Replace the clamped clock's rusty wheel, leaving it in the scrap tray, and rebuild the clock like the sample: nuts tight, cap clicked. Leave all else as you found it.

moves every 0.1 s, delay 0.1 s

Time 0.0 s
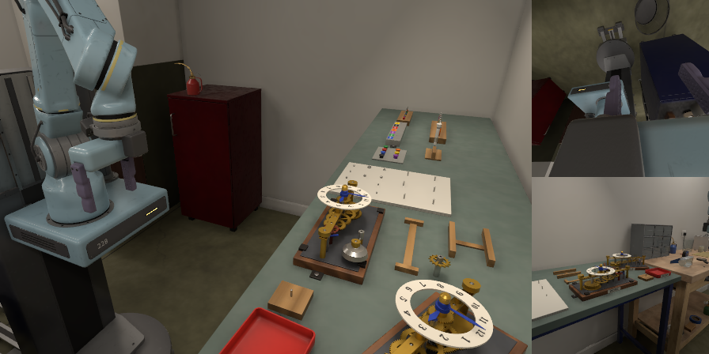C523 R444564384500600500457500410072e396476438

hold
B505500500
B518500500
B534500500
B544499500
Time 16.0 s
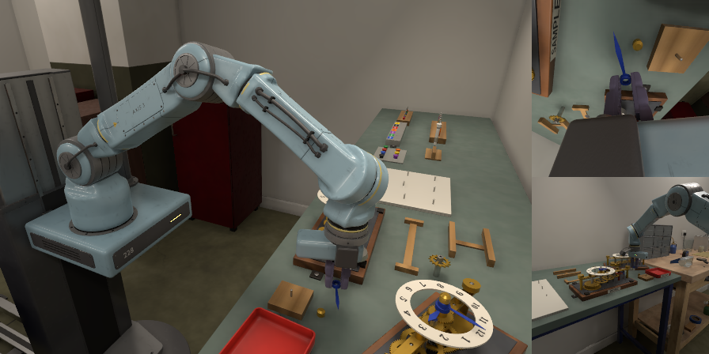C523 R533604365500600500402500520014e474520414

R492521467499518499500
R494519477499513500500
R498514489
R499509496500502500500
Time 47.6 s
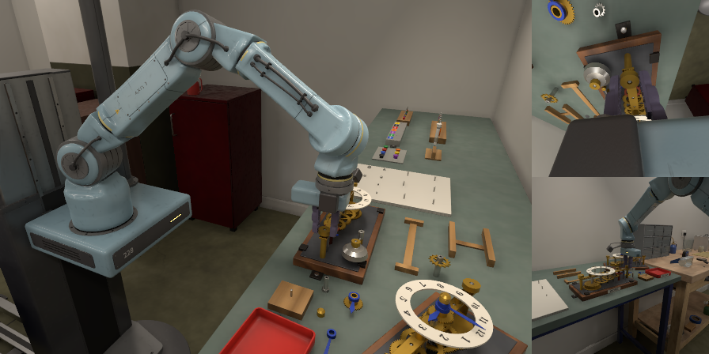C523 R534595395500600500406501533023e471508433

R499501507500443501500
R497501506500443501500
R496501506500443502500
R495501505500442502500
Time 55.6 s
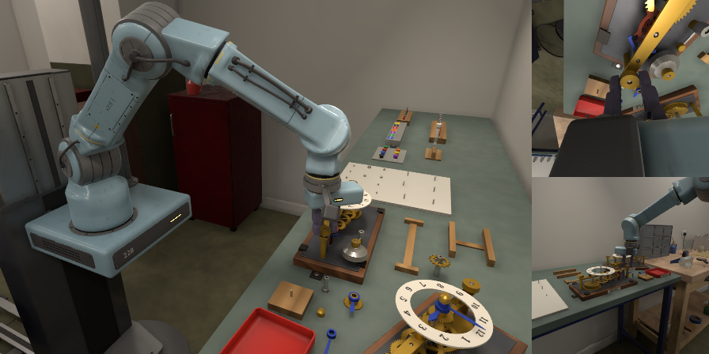C523 R528594396501600500597499525023e455506403

hold
hold
R497502499499501501511
R495502499499504501500
R495502502500522501500
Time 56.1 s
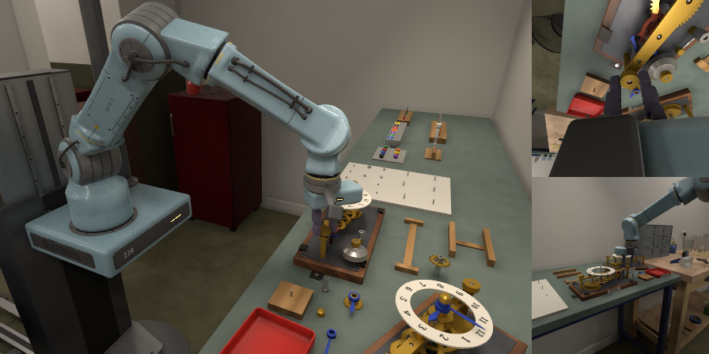C523 R528594396501600500596499528024e455506402

R499500506500542500500
R501500507500551499500
R502500507500552499500
R503500506500554500500
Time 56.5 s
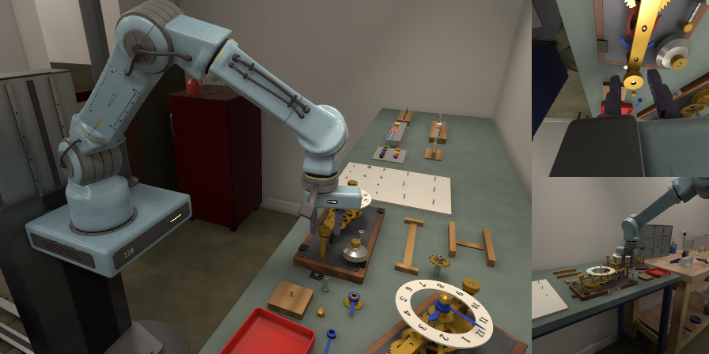C523 R527595397500600500597500476034e456504407

R505499506500554500500
R506500505500556500500
R507500504500557499500
R508500503500558499500
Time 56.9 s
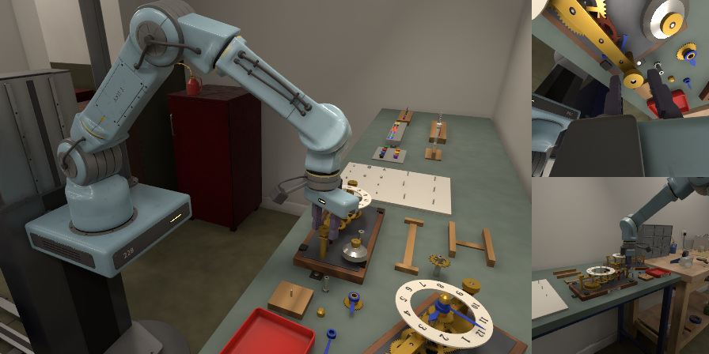C523 R529595400500600500549500413034e460503415

R508500500500558500500
R508500498500558500500
R507500497500557500500
R506499496500556500500
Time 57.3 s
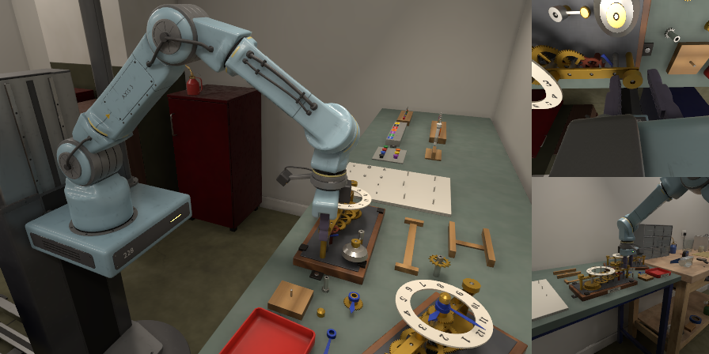C523 R532595400500600500464500407034e464504422

R506500494500558499500
R504501493500558499500
R503500492500558500500
R501499492500558500500
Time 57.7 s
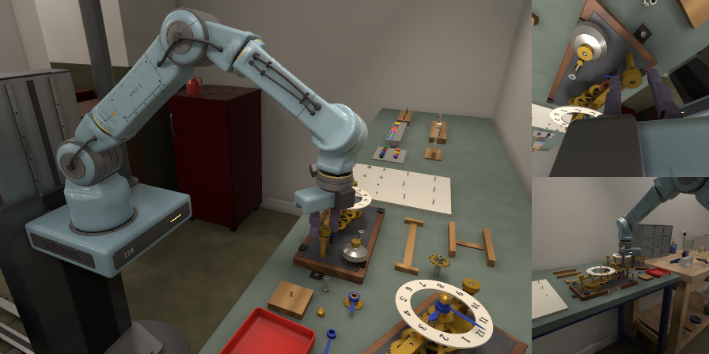C523 R535595398500600500406500466034e468506428

R499500492500558499500e506504510
R497500493500557499500e505503510
R495500493500557500500
R495500495500558500500
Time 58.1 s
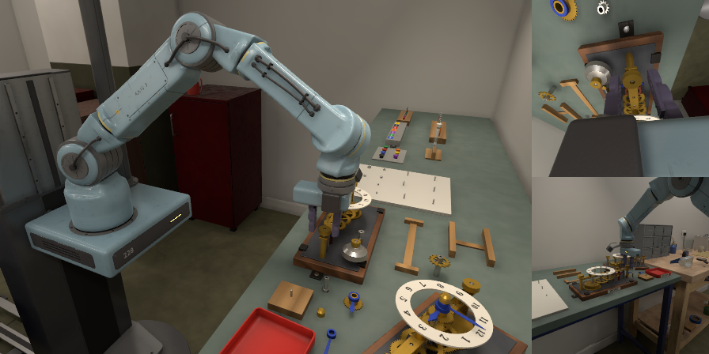C523 R534595394500600500413500550034e472508433

R493500496500557499500
R492500497500557499500
R492500499500558499500
R495500501500545499500
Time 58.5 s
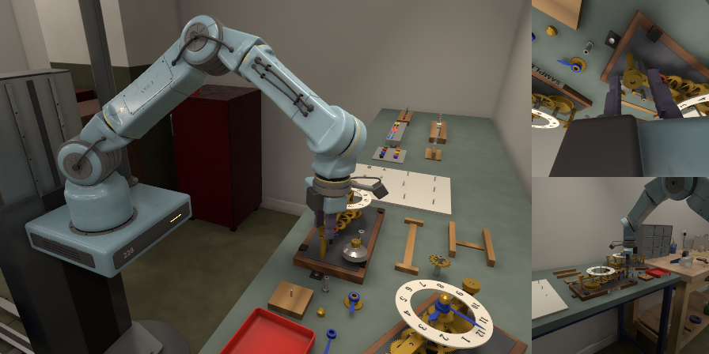C523 R531595392500600500482500598034e474510440

R497500503500522500500
R499500503500505500466
hold
hold
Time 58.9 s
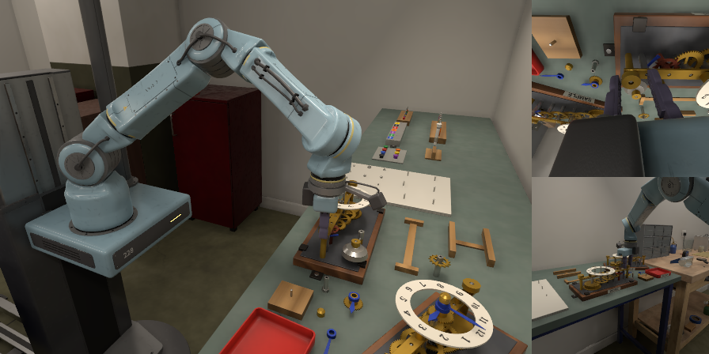C523 R530595393500600500523500597034e476511445

hold
hold
hold
R502500500500488500500
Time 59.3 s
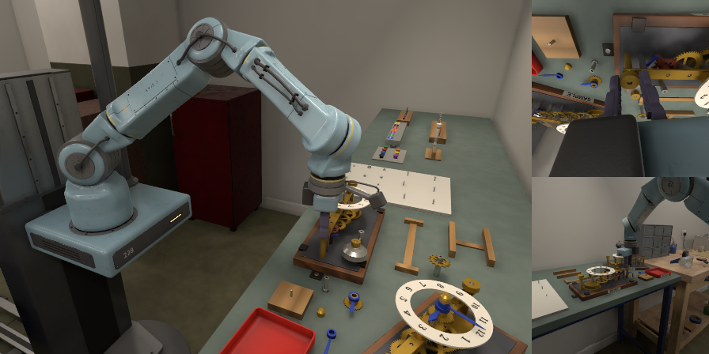C523 R530595394500600500523500597023e475511445

R504500500500466501500
R505500500500451501500
R505500502500447501500
R505500503500446501500
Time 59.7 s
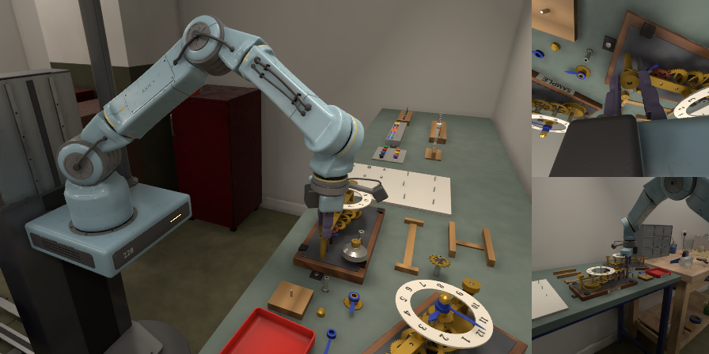C523 R531595393500600500480500598023e474510441

R505500504500446501500
R504500505500446501500
R503500506500446501500
R501500506500446501500
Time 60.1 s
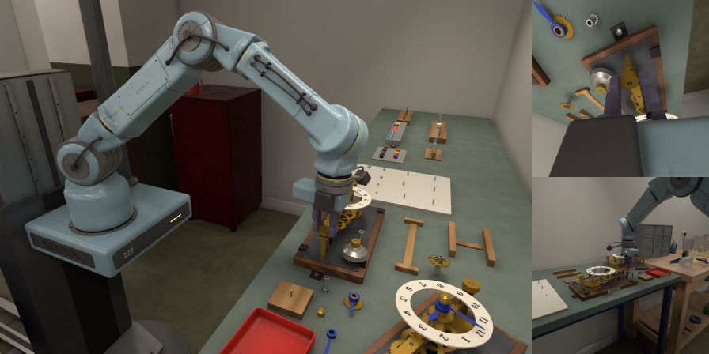C523 R533594395500600499415500553023e471508434

R500500507500446501500
R499500507500446501500
R497500507500446501500
R496500506500446502500
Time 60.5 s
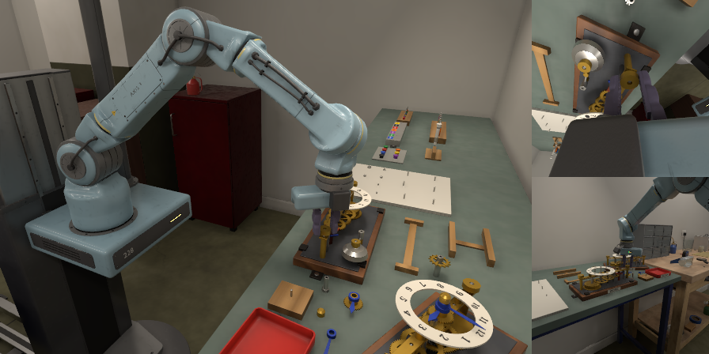C523 R534594397501600499403501475023e468506428

R495500505500447502500
R494499504500447502500
R493499503500446502500
R493499502500446501500
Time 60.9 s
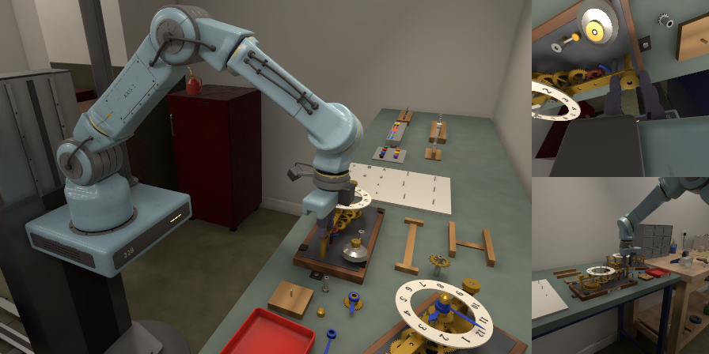C523 R533594399501600500452500412023e464504422

R492499501499446501500
R492499499499446501500
R493499498499446501500
R493499497499447501500
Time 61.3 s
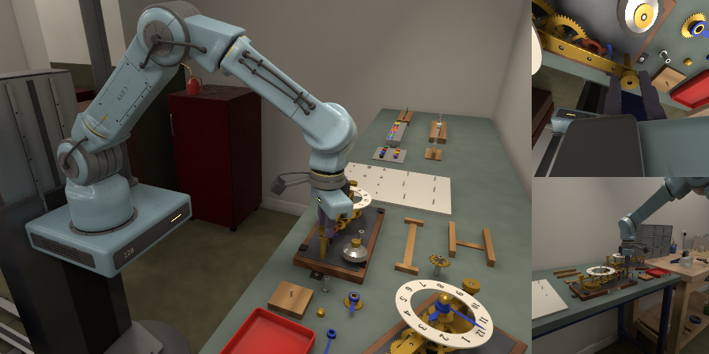C523 R531594399501600500531500405023e461503416

R494499496500447501500
R495499495500445501500
R496499494500446501500
R498500495500459501500
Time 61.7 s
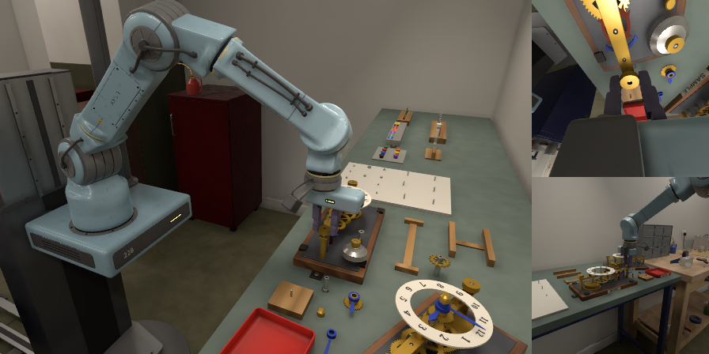C523 R529594398500600500590500457023e457504409

R499501497500481500500
R499501499
hold
hold
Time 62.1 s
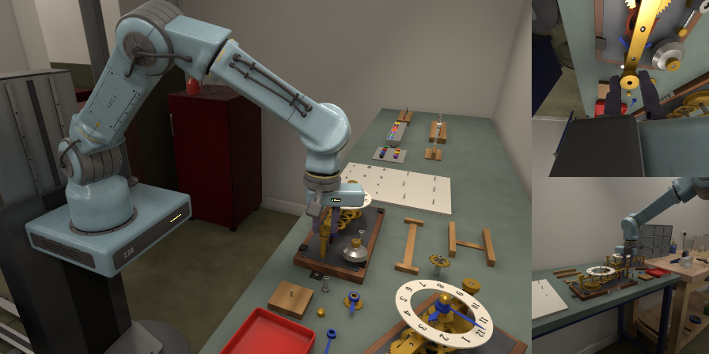C523 R528594397500600500600500493023e456505405

R499493499
R499485499
R499478500
R500475500
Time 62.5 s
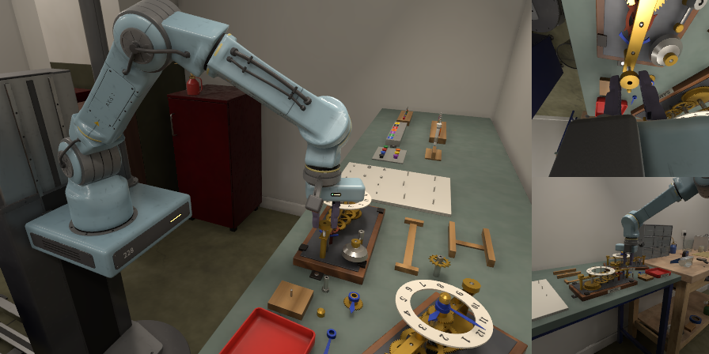C523 R528590396500600500600500493023e455504406

R498481499500501500500
R494492497500504500500
R490509493500508500500
R486525491500510500500
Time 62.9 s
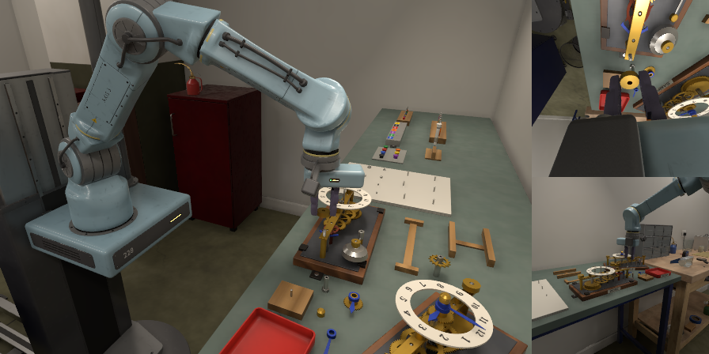C523 R526583396500600500599500489023e452500408

R483537488500513500500
R480541487500515500500
R479543487500516500500
R481541488500515500500
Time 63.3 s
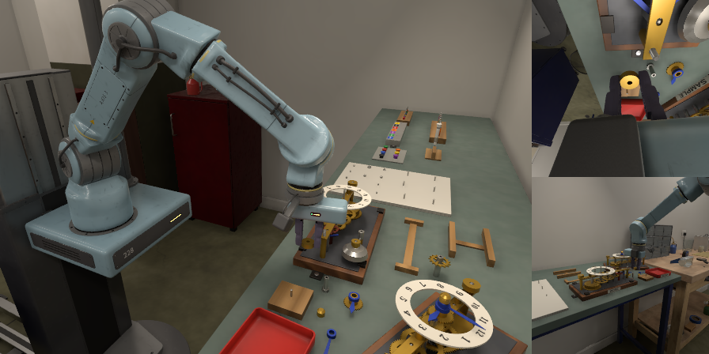C523 R518600390500600500595500469023e452502404

R486533491500511500500
R491525494500507500500
R496516498
R499509500
